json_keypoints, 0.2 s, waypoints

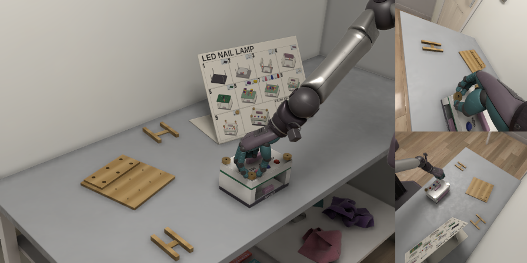R 456 230 110, 0 -1 -100, 74 67 -1, 19, tips 15 29 124, 24 63 125, 6 63 126, -10 40 63, -21 39 57. Base. Camera -275 1161 891, 62 -61 -49, -69 -73 3
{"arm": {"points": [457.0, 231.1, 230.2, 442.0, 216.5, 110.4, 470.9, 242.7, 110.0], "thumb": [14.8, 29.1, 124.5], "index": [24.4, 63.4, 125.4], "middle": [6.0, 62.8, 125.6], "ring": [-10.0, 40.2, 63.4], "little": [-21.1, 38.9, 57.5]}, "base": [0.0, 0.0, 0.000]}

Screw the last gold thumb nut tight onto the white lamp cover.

{"arm": {"points": [456.0, 229.5, 226.2, 448.7, 221.9, 106.2, 464.2, 237.3, 106.3], "thumb": [16.4, 51.8, 116.7], "index": [22.4, 53.1, 122.4], "middle": [6.0, 52.9, 121.3], "ring": [-10.0, 40.1, 62.9], "little": [-20.1, 38.7, 56.7]}, "base": [0.3, 0.8, 0.000]}
